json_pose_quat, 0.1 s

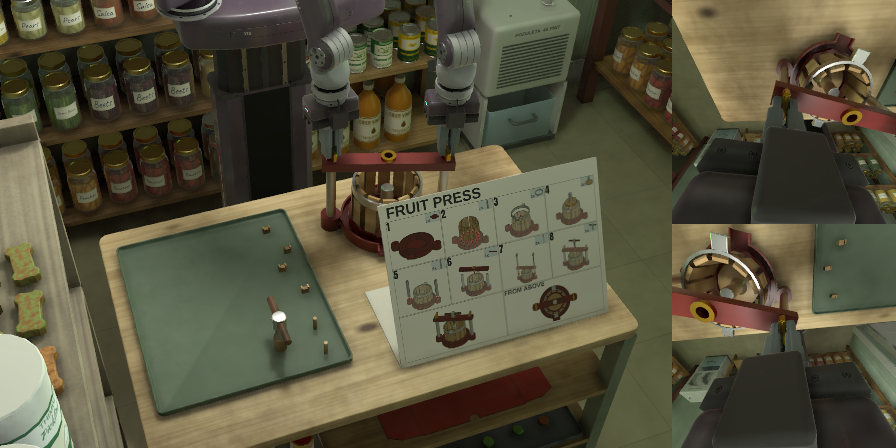R 387 -2 1084, 1 0 -100, 8 -100 0, 9. L 453 212 1083, -1 0 -100, -22 -97 0, 9. Base. Camera 1646 -447 2173, -68 25 -69, 34 94 1
{"right": {"position": [0.387, -0.002, 1.084], "rotation": [0.001, -0.999, -0.040, -0.007], "gripper": 0.009}, "left": {"position": [0.453, 0.212, 1.083], "rotation": [0.001, 0.994, -0.113, -0.004], "gripper": 0.009}, "base": [0.000, 0.000, 0.000]}

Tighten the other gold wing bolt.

{"right": {"position": [0.384, -0.003, 1.084], "rotation": [0.002, -0.975, 0.224, 0.001], "gripper": 0.000}, "left": {"position": [0.458, 0.210, 1.083], "rotation": [-0.001, 0.934, -0.358, 0.005], "gripper": 0.000}}
